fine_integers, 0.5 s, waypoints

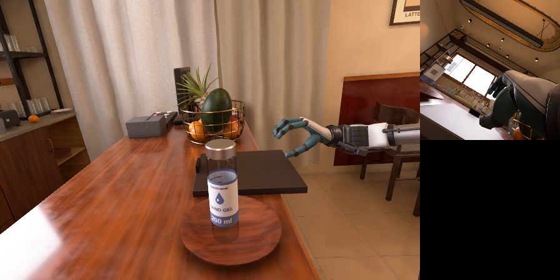R 13 -601 87, 72 -53 -45, 34 -29 89, 54, tips 15 12 124, 21 81 125, 4 81 125, -13 82 122. Camera 575 -294 325, -63 -71 -32, -73 68 -7
1311,-60095,8697,18793,9069,6019,5378,1490,1215,12441,2141,8085,12499,421,8101,12504,-1268,8182,12164

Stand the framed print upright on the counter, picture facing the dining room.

-3706,-56467,3667,15441,8024,7321,5341,1505,1259,12439,2134,8147,12481,441,8084,12499,-1266,8197,12166
